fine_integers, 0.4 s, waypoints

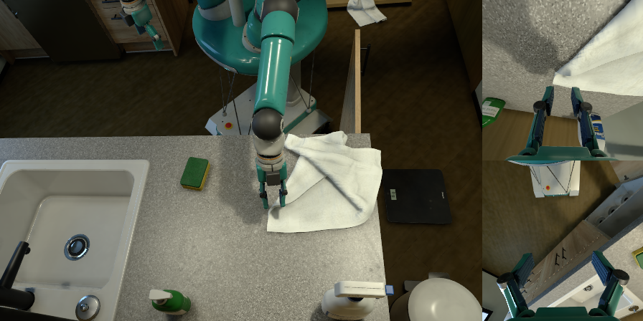R 435 59 1078, 0 0 -100, 0 100 0, 96. L 497 674 944, 29 31 -91, -82 57 -7, 31. Camera 701 983 1821, -22 -46 -86, -75 64 -15
43528,5894,107754,2,-31410,-9,9598,49688,67417,94379,-12792,24054,1938,3120

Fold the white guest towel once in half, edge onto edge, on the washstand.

43511,5908,107758,1,-31411,-1,9600,52040,68974,93470,-10302,24710,2593,3122
